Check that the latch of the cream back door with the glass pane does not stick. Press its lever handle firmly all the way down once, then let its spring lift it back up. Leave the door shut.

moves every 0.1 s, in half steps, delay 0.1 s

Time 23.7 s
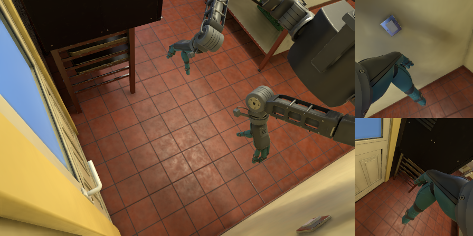C561 R531710425500599488434509574096t515488623i521606624m504606625r487607622e575647499 L599718340494600502453495588096t515512623i521394624m504394625r487393622e658633315

hold
B504500500
B516500500
B532500500
B547500500
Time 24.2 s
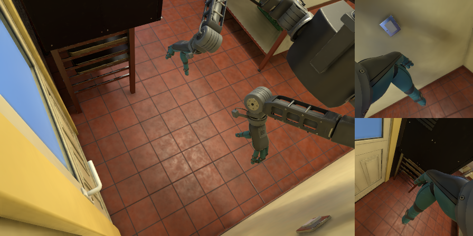C561 R527710423500599488434509574096t515488623i521606624m504606625r487607622e570647496 L595719337494600502452495588096t515512623i521394624m504394625r487393622e653633312

B556500500
B560500500
B559500500
B553500500
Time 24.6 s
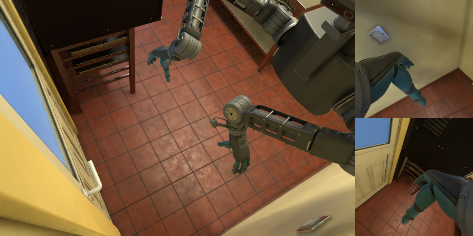C561 R505710411500599488434509574096t515488623i521606624m504606625r487607622e550647484 L573718325493600502452495588096t515512623i521394624m504394625r487393622e633633301

B541500500
B525500500
hold
hold
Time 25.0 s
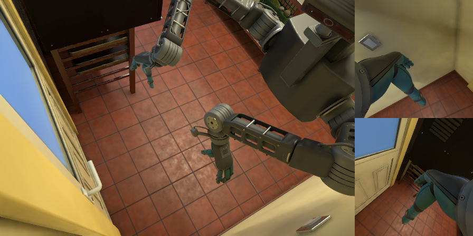C561 R494709405500599488434509574096t515488623i521606624m504606625r487607622e539647478 L562718319494600502452495588096t515512623i521394624m504394625r487393622e622633295

hold
hold
hold
hold
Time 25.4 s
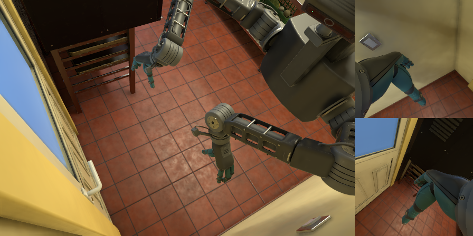C561 R496710406500599488434509574096t515488623i521606624m504606625r487607622e540647479 L563718320494600502452495588096t515512623i521394624m504394625r487393622e623633296

hold
R500506500e500506500 L500506500e500506500
R500520500e500520500 L500520500e500520500
R500540500e500538500 L500540500e500538500
R500552500e500548500 L500552500e497548500
